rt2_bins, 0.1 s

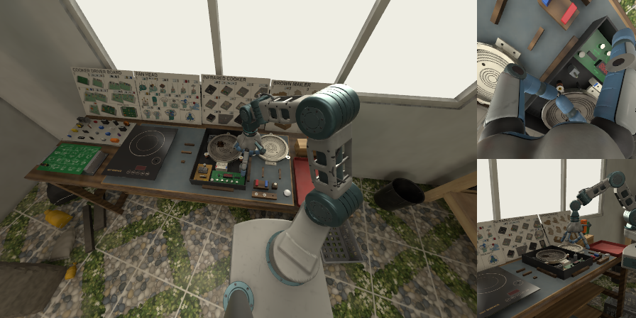R 488 145 114, -2 1 -100, 17 99 0, 4, tips 0 -11 127, 117 0 143, 0 12 127, -117 0 143. Base. Head 3 55. Camera 12 167 761, 57 3 -82, 5 -100 0

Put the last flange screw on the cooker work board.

0 114 116 128 128 126 123 252 128 128 128 128 128 128 128 128 128 128 128 128 128 128 128 128 128
